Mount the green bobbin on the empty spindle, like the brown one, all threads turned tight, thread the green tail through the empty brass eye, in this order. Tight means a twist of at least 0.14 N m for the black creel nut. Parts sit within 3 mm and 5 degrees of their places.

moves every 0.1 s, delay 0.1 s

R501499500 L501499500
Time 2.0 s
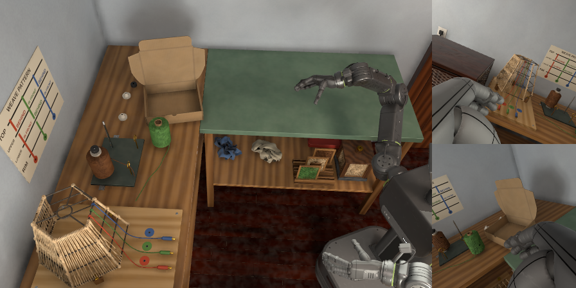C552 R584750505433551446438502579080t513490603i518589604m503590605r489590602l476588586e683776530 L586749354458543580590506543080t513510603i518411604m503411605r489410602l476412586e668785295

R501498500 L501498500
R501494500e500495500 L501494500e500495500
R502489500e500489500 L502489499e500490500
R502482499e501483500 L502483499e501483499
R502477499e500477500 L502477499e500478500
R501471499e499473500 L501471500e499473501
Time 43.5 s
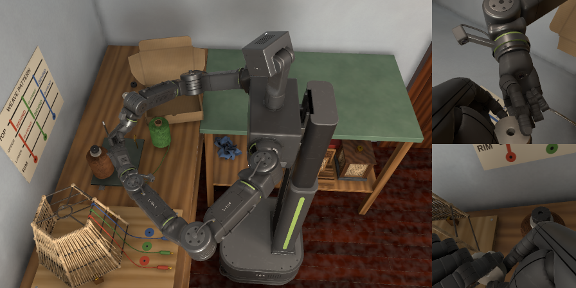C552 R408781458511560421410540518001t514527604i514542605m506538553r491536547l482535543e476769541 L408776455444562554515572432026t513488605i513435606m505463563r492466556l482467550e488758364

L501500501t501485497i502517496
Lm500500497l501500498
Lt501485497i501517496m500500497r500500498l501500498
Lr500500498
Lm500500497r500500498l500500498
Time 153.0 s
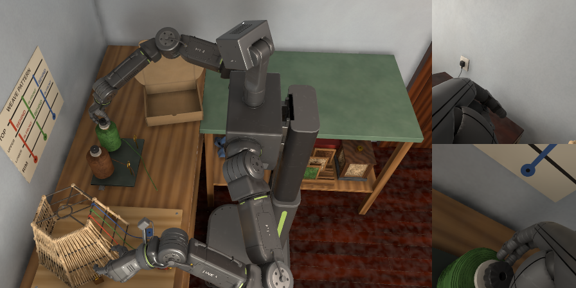C552 R382790506521598497404522516044t513511605i520567606m505567605r492534555l482533550e458718542 L430731341432558546559504581030t512490604i512431605m506464562r491466555l482467550e536750333

R501500500499429501500
R502500500499429501500
R502500500499429501500t500504500i500496500m500496500
R503500500499428501500t500505500i500495500m500495500
R503500500499435501500t500505500i500495500m500495500
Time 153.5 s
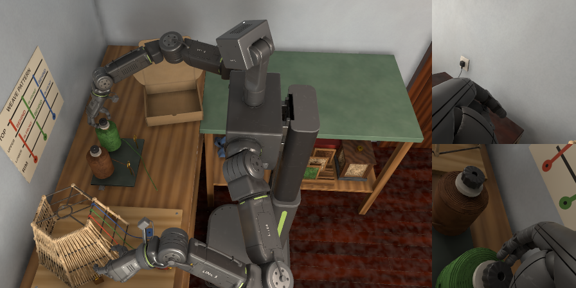C552 R382790507514598516436521426040t513513605i520565606m505565605r492534555l482533550e458730541 L430731341432558546559504581030t512490604i512431605m506464562r491466555l482467550e536750333

R504500499499455500500t500505500i500494500m500495500
R503500499t500504500i500493500m500495500
R502500500500492500500t500504500i500493500m500495500
Rt500499500i500498499m500495500
Rt500507499i500495499m500498499
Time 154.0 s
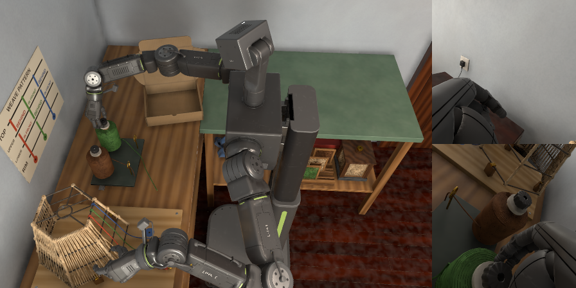C552 R382790506505598520478520404029t513517605i520559606m505559605r492534555l482533550e455733533 L430731341432558546559504581030t512490604i512431605m506464562r491466555l482467550e536750333

R502500502500504500500t501516496i499491497m500494497r500500498l500500498
R501500502500517500500t502524493i498487497m500490496e506493514
R501499502500534500500t502524492i498486496m500489496r500500497l501500498
R500499503501551500500t502524492l501500498
R500499503500563500500r500500498
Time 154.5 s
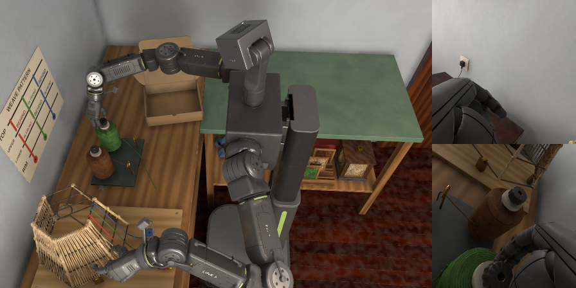C552 R382790507509598519458521412026t512520604i520558606m506558605r492534553l483533548e457730540 L430731341432558546559504581030t512490604i512431605m506464562r491466555l482467550e536750333

R500499503500569500500t503523493r500500498l500500498e508472519 Le499499499
R501499503499571501500r500500498l500500498
R501499503500571501500
R502499503500571500500i498486496r500500498l500501498e495474485
R502499503500572500500
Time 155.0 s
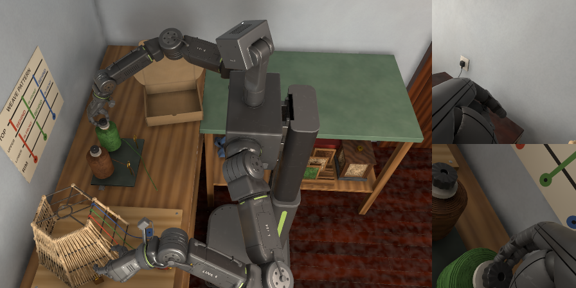C552 R382790507521598505405521476025t512520604i520558606m506558605r492534550l482533545e459721544 L430731341432558546559504581030t512490604i512431605m506464562r491466555l482467550e536750333

R503499503500572500500e489485470
R503499503501572500500r500501499l500501499
R503499503501572500500
R504499502501572500500
R504499502501571500500t503524492m499489496r499501499l500501499e486516456
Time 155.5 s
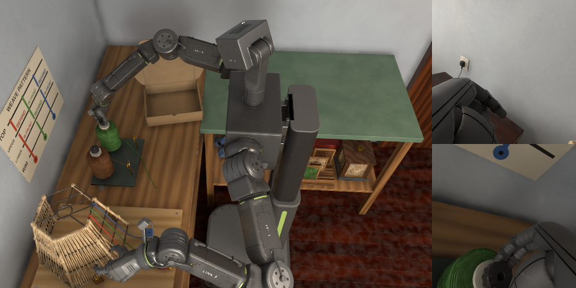C552 R382790507515598484430522568026t513519604i520558606m506558605r492534548l482534543e455715533 L430731341432558546559504581030t512490604i512431605m506464562r491466555l482467550e537749333

R505500502501568499500e487513447
R505500501501563499500e491508437
R504498500500545500500e495502448
Rm500492497r500501499e497503469
hold
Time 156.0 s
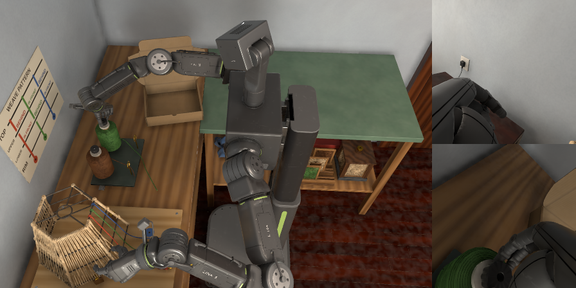C552 R383791507497598479514521597025t514519604i520557605m505556604r491535547l482535543e451719513 L430731340432558546559504581030t512490604i512431605m506464562r491466555l482467550e536749333

hold
Rt502518495i498489497m500493498
Ri498490497m500494498
hold
Rt502514497i499491498m500495499
Rt501505499i500496499m500498499
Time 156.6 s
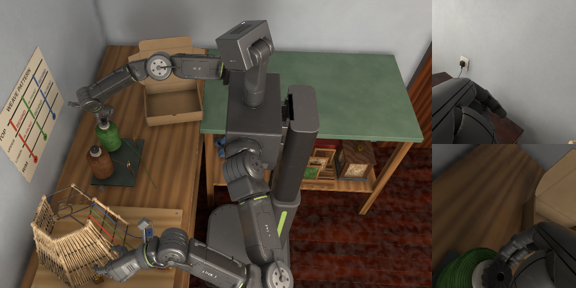C552 R383790507495598479521521596029t513517605i521559606m505559605r491536547l482535542e451719510 L430731341432558546559504581030t512490604i512431605m506464562r491466555l482467550e536750333

Rt500499500i500501500m500500499
Rt500499500m500501500
Rt500498500i499502500m500502500
Rt500498500i500502500m500502500
Rt500496500i500505500m500505500r500500501l500500501
Rt500494500i500508500m500508501r500499503l500499503
Rr500497504l501498505
Ri499503500m500503500r500499505l500499503
Rt500499500l501498503
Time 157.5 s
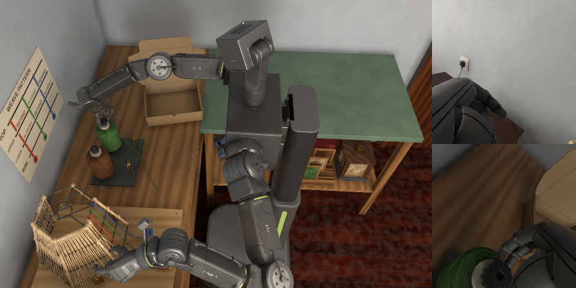C552 R383790507495598479521521596043t513511605i521567606m505567606r492535550l482534545e451719510 L430731341432558546559504581030t512490604i512431605m506464562r491466555l482467550e536750333

Rr500500502l501499503
Rt500501500r500500502
hold
R501500501500499500500r500500502l500500501
R500500501500487500500
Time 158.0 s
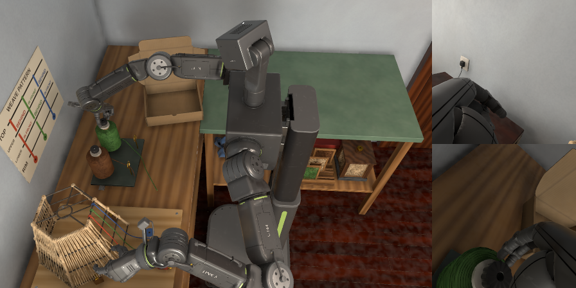C552 R383790507496598479520521596044t513511605i520568606m505567605r492534554l482533549e451719510 L430731341432558546559504581030t512490604i512431605m506464562r491466555l482467550e536750333

R500500501500472500500e502491522
R500500501500454500500e505488539
R500499501500441500500e508493552
R499498500499433501500
R499498499499430501500e512501551
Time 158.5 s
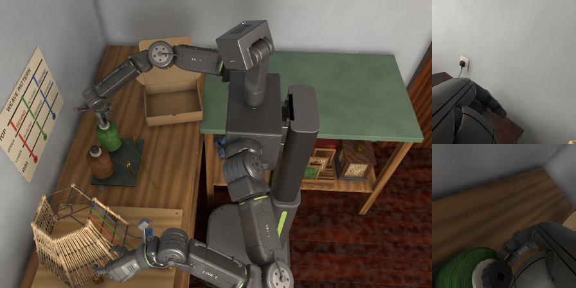C552 R383791507509598481460521589044t513511605i520568606m505567605r492534555l482533550e453715525 L430731341432558546559505581030t512490604i512431605m506464562r491466555l482467550e536749333

R499498498499430501500
R500499498499430501500
R500499499499430501500
R501499500499429501500e511513528
R501499500499429501500
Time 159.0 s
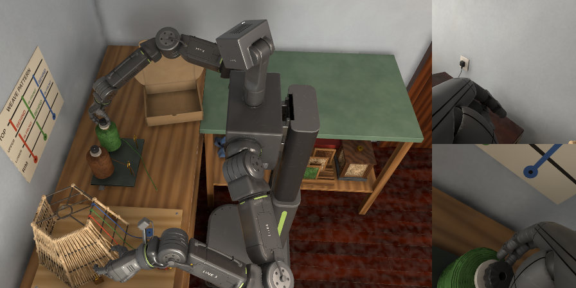C552 R382790506521598495405522523044t513511605i520568606m505567605r492534555l482533550e457717539 L430731341432558546559504581030t512490604i512431605m506464562r491466555l482467550e537749333

R501500500499429501500
R502500500499430501500
R502500500499430501500t500502500i500497500m500498500
R503500500499429501500t500505500i500495500m500495500
R503500499499431501500i500495500
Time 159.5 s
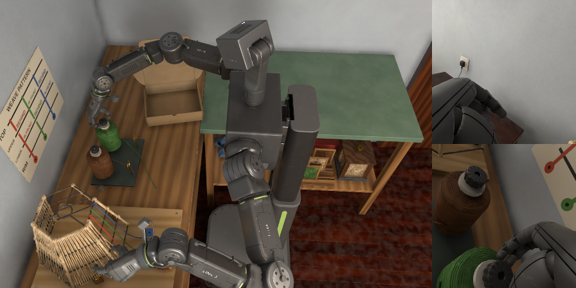C552 R382790507515598515430522432041t513512605i520566606m505566605r492534555l482533550e459726544 L430731341432558546559504581030t512490604i512431605m506464562r491466555l482467550e536749333

R503500499499449501500t500505500i500494500m500495500
R503500499499471500500t500504500i500494500m500495500
Rt500504500i500493500m500495500
Rt499501500i500498499m500495500
Rt500503499i500496499m500499499
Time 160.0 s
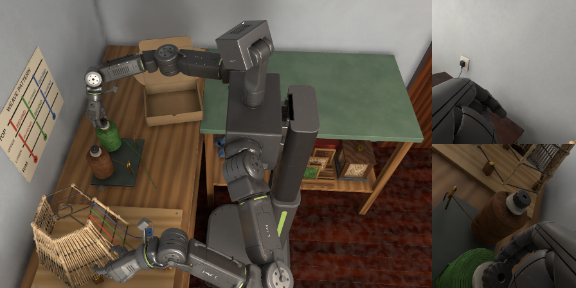C552 R382790506505598519477520405029t513517605i520559606m505559606r492534555l482533550e455733534 L430731341432558546559504581030t512490604i512431605m506464562r491466555l482467550e536750333

R502500502501502500500t501513497i499492498m500495498r500500499l500500499e499496499
R501500502500513500500t502521494i499488497m500491496r500500497l500500498
R500499502500528500500t502524493i498486496m500489496l501500498
R500499502500546500500m500489496r500500498l501500498
R500499503500559500500r500500498l501501498e512479528
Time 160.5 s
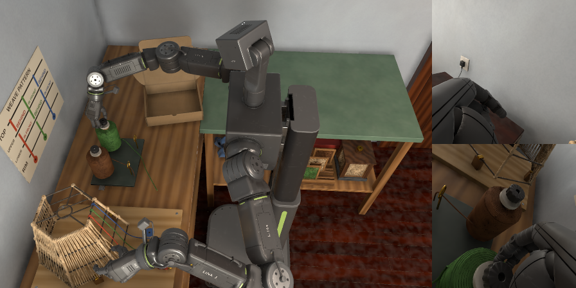C552 R382790507509598519460521411026t513519604i520557605m505558605r492534553l482533548e456731537 L430731341432558546559504581030t512490604i512431605m506464562r491466555l482467550e536750333

R500499503500567501500r500500498
R501499503500570501500t503523493r500500498l500500498
R501499503500571501500
R502499503500571500500r500500498l500500498e495473486
R502499504500571500500
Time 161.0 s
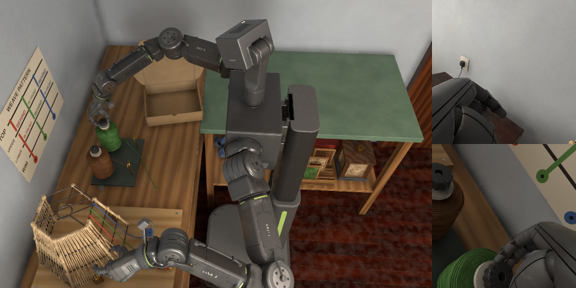C552 R382790507521598504404521481026t512520604i520558605m506558605r492534550l482533545e459721544 L429731341432558546559504581030t512490604i512431605m506464562r491466555l482467550e537749333

R503499504500572500500
R503499504501572500500i498486496m499488496r500501498l500501499e488492466
R504499503501572500500e487498462
R504499502501571500500
R504499502501571500500
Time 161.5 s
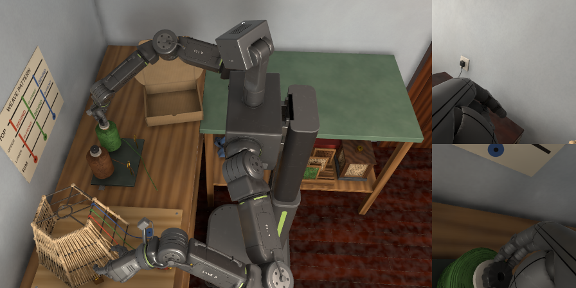C552 R382790507514598483434522572025t513520604i520558605m505558605r492535548l482534543e455715534 L430731341432558546559504581030t512490604i512431605m506464562r491466555l482467550e537749333

R505500502501568499500e488515452
R506501502501565499500m500490497r499501499l500501499e490509440
R505499500500550500500e492504445
R503497499500530501500
hold
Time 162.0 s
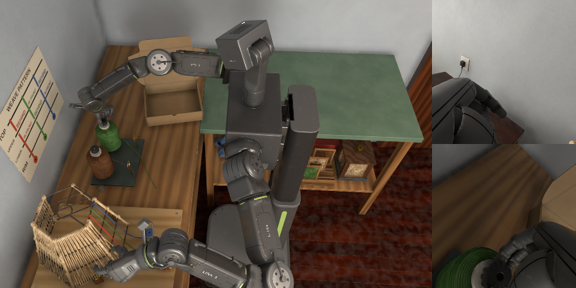C552 R383791507496598479518521596025t515519605i520557605m505556605r491536547l482535543e451718512 L429732340433558546559504581030t512490604i512431605m506464562r491466555l482467550e536749333

hold
hold
hold
R502499501500500500500t500517496i499490498m500494498
Rt500505499i500497499m500498499
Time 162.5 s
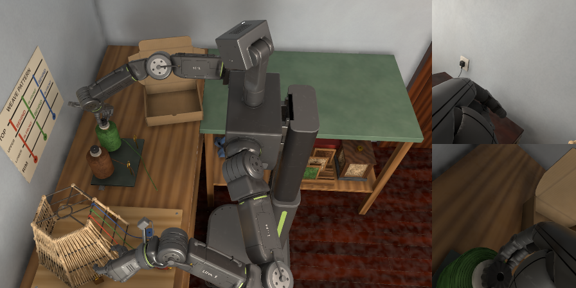C552 R383791507495598479521521595026t514519605i520557606m505557605r491536547l482535542e451719511 L429731341433558546559504581030t512490604i512431605m506464562r491466555l482467550e537750333

R502498501t500499500i500501500m500501500
Rt500499500m500501500
Rt500498500i499501500m500501500
Rt500498500i499502500m500502500
Rt500495500i499506500m500506500r500500501l500500501
Rt499494500i500509500m500508500r500499505l500499503
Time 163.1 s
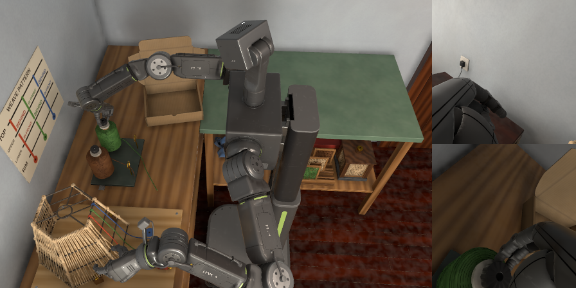C552 R383790507495598479521521595032t514516605i520561606m505560605r491536547l482535543e451719511 L430731341432558546559504581030t512490604i512431605m506464562r491466555l482467550e537749333

Ri500506500r500499504l501497504
Rt499498500r501498504l500499503
Rr500499504l500500501
Rm501500500r500500504l500500501
Rl501500501
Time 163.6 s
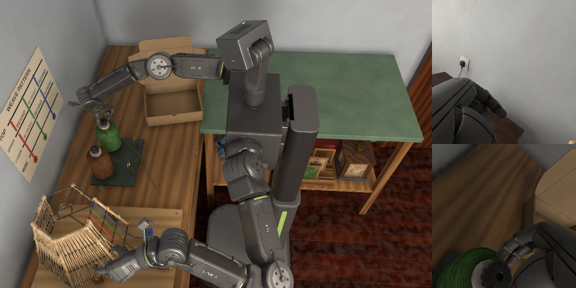C552 R383790507495598479521521595044t513510605i520568606m505567605r492534554l481533547e451719511 L430731341432558546559504581030t512490604i512431605m506464562r491466555l482467550e536749333

R502500501
R501501501500497500500r500500501l500500501
R501501501500484500500l500500501
R500500501500469499500l500500501e503491523
R500500501500452500500l500500501e505490541
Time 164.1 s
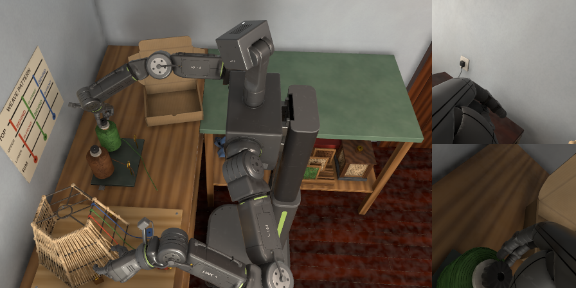C552 R383791507497598479512521597044t513510605i520568606m506567605r492534555l482533548e451718511 L430731341432558546559504581030t512490604i512431605m506464562r491466555l482467550e536749333

R499499500500441500500l500500501e509495551
R499498500499434501500
R499497499499432501500e512501549
R499498498499431501500l501500501
R500499498499431501500
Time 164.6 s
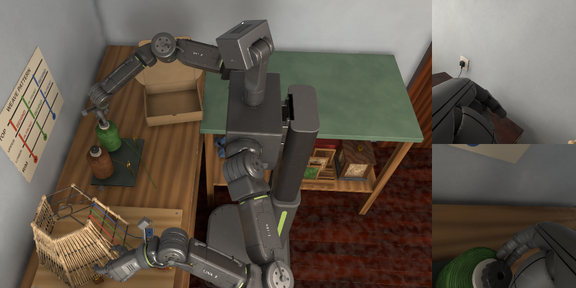C552 R382791507515598485434521572044t513510605i520568606m506567605r492534556l482533549e454715530 L430731341432558546559505581030t512490604i512431605m506464562r491466555l482467550e537749333

R500499499499431501500e512508532
R501499500499431501500
R501499500499431501500
R501500500499431501500
R501500500499432501500
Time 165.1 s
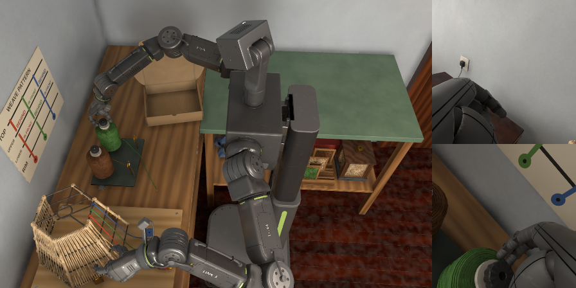C552 R383790507521598506406522474044t513510605i520568606m506567605r492534556l482533550e459721544 L430731341432558546559504581030t512490604i512431605m506464562r491466555l482467550e536749333

R501500500499432501500t499503500i500497500m500497500
R502500500499431501500t499505500i500495500m500495500e490526479
R503500499499435501500i500494500m500495500
R503500499499454501500t500505500i500494500m500495500
Rt500505500i500493500m500495500
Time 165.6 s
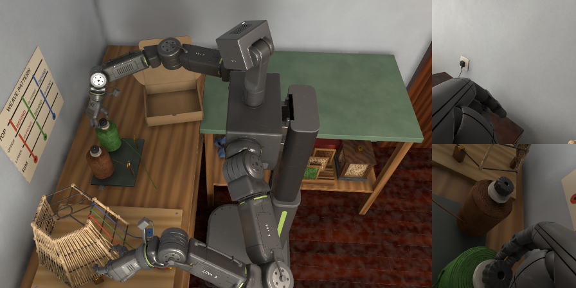C552 R382790507509598519457521412035t512515605i520562606m506562605r492534556l482533550e457730540 L430731341432558546559504581030t512490604i512431605m506464562r491466555l482467550e536750333

Rt500505500i500493500m500495500
Rt500500499i500493500m500495500
Rt500507499i499495499m500497499
R502499502500503500500t501516496i499492497m499494497r500500498l500500498
R501499502500515500500t502525493i498488496m499490496
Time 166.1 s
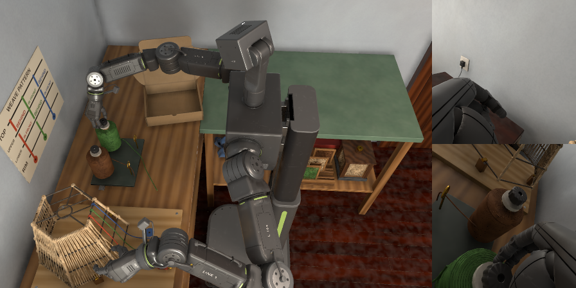C552 R382791506507598519469520407027t512518605i520557606m505558605r492534555l482533549e456732536 L430731341432558546559504581030t512490604i512431605m506464562r491466555l482467550e536750333

R501499502501531500500t502525492i498487496r500500497l500500498
R500499503501548500500i498486496m500488496l500500498e510483523
R500499503500560500500r500500498
R500499503499566500500r500500498l501500498
R501499503499569500500r500500498e502469502
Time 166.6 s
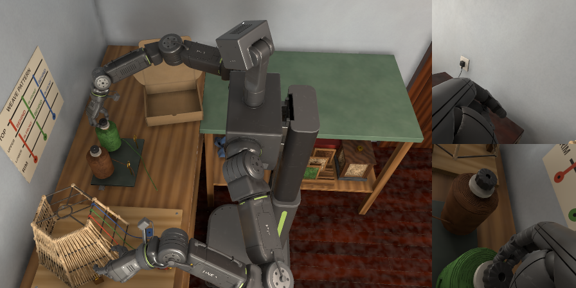C552 R382791506518598512419521445025t512520604i521557606m505558605r492534552l482533546e459726544 L430731341432558546559504581030t512490604i512431605m506464562r491466555l482467550e537749333

R501499503500569500500
R501499503500569500500t504523493r500500498l500500498
R502499504501569500500
R502499504501570500500
R503499504501570500500r500501498l500501499
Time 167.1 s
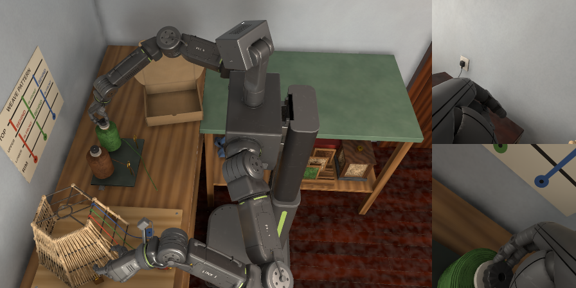C552 R382791507520598491410522537025t513520604i521557606m505558605r492533549l482533544e457717539 L429731341432558546559504581030t512490604i512431605m506464562r491466555l482467550e536750333

R503499503501570500500
R504499502501569500500e487508460
R504499502501569500500e487513456
R505500502501566499500e489508447
R506500501500562499500e491504438
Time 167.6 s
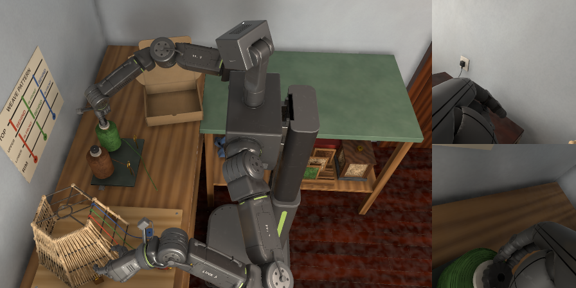C552 R382791507504598479482521596025t514519605i521557606m505557605r492534548l482534543e452719523 L430731341432558546559504581030t512490604i512431605m506464562r491466555l482467550e536749333

R504498500500545500500e496502449
R502497500500525501500t499525492m500491497r500501499l500501499e498503468
hold
hold
hold
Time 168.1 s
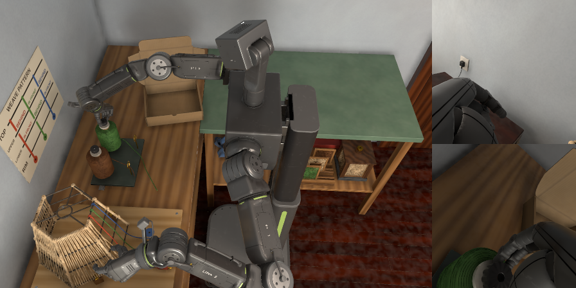C552 R382791507495598479521521595025t513519605i521557606m506557605r492535547l482535542e451719510 L429731341432558546559505581030t512490604i512431605m506464562r491466555l482467550e537749333

hold
Rt500515497i498492498m500494498r500501500
Rt500503500i500498500m500499500r500501500
Rt500499500i500501500m500501500r500499500
Rt500499500i500501500m500501500r500499500
Rt500499500i500502500m500502500
Rt500498500i500502500m500502500
Rt500494499i499508499m500507499r500500502l500499502
Rt499494499i499509499m500508499r500499505l501498503
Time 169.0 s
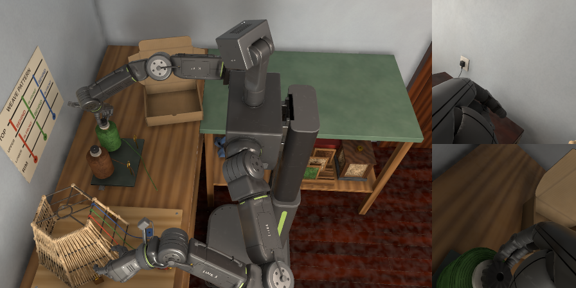C552 R383790507496598479521521596031t513516605i521560606m506560606r492535547l482535542e451719510 L430731341432558546559504581030t512490604i512431605m506464562r491466555l482467550e537749333

Ri499506500m500506500r500499504l500499503
Rt500499500i500502500l500498503
Rr500500502l500499504
hold
R501500501500495500500
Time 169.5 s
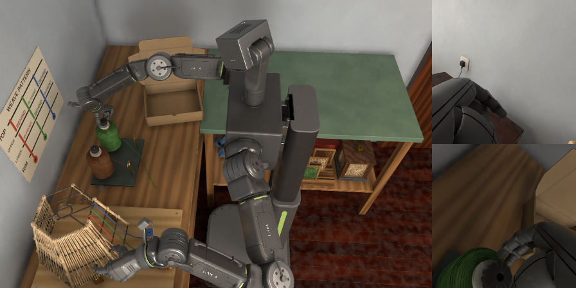C552 R383790507496598479521521596044t513511604i520568605m506568605r492534552l482533548e451719510 L430731341432558546559504581030t512490604i512431605m506464562r491466555l482467550e537749333

R501500501500483500500r499500502l500500501e500495512
R500500501500467500500l500500501e503490527
R500500501500451500500r500500502e506490543
R499499500499440501500e508493550
R499498499499435501500r500500501
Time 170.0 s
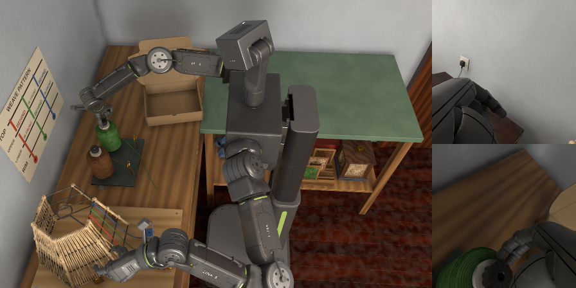C552 R383791507503598479491521597044t513511604i520568605m506568605r491534554l482533550e451716517 L430731341433558546559504581030t512490604i512431605m506464562r491466555l482467550e537749333

R499498499499433501500e512501547
R499498498499433501500
R500499499499433501500
R500499499500433501500
R501500500500433501500e510513526
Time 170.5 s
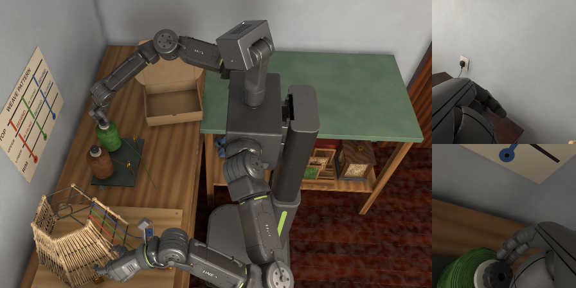C552 R382791507520598491411521541044t513511604i520568605m506568605r492534555l482533550e457717539 L430731341432558546559504581030t512490604i512431605m506464562r491466555l482467550e536749333

R501500500499433501500
R501500500499433500500
R501500500499433500500
R502500500499433501500t500505500i500495500m499495500
R503500500499433501500
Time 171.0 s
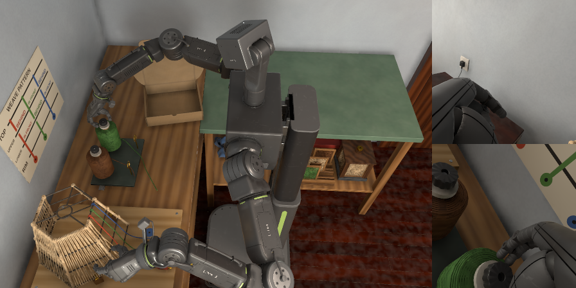C552 R382790507519598511416522450044t513511604i520568605m506568605r492534555l482533550e459726544 L430731341432558546559504581030t512490604i512431605m506464562r491466555l482467550e537749333

R503500500499440501500t499505500i500495500m500495500e490520475
R503500500499460501500t499504500i500495500m500495500
Rt500504500i500494500m500495500
Rt500504500i500494500m500495500
R502499501500498500500t500499500i500496500m500495500
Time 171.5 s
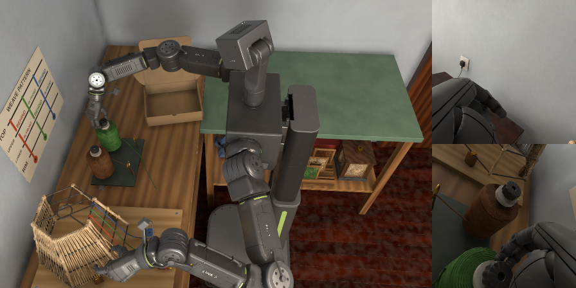C552 R382791507508598519462520410029t513517605i520559606m505560605r492534555l482533550e456731538 L429731341433558546559504581030t512490604i512431605m506464562r491466555l482467550e536749333

Rt501506499i499496499m500497499
R501500501500505500500t501516496i498492498m500493497r500500498l501500498
R501500502500518500500t502524492i498488496m500489495
R500499502501534500500r500500497
R500499503500550500500t503524493i499487497m499489496l501500498e507480519
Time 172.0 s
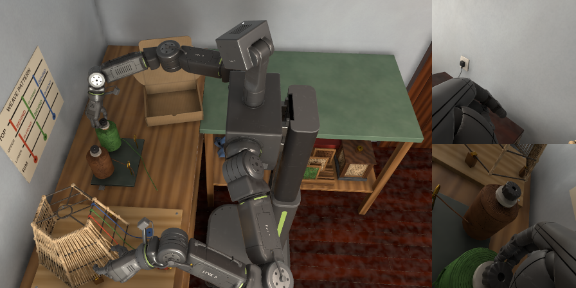C552 R382791507510598518453520414026t512519604i520558605m505558605r492534554l482533548e457730541 L430731341432558546559504581030t512490604i512431605m506464562r491466555l482467550e536749333

R500499502500560500500m499488496r500500498
R501499503500565500500r500500498l500500498
R501499503499567500500
R501499503499567500500i497487496r500500498l500500498
R501499503500568500500e493480480
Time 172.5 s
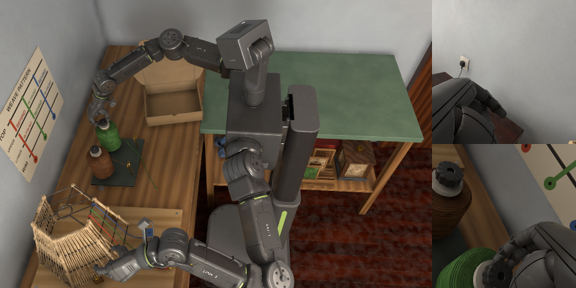C552 R382791507520598506407521470025t512520604i521558606m505558605r492534551l482533546e459722544 L430731341432558546559505581030t512490604i512431605m506464562r491466555l482467550e537749333

R502499503500568500500r500500498l500501498
R502499503501568500500e488491468
R502499503500568500500
R503499502501568500500m500489496r500501499l500501499e487505462
R503499502500568500500
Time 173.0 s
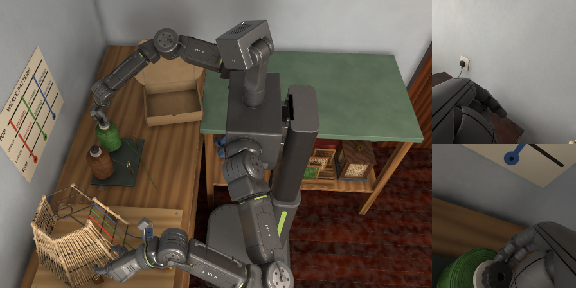C552 R382791507515598485429521567025t512519604i520557605m505557605r492533548l482534543e455716532 L430731341432558546559504581030t512490604i512431605m506464562r491466555l482467550e537749333

R503499502500567499500e488516456
R504500502500564499500e489511447
R505500501500558499500r500501499l500501500e493506441
R504498500500540501500e495502454
Rt501525492m500492497e498503473
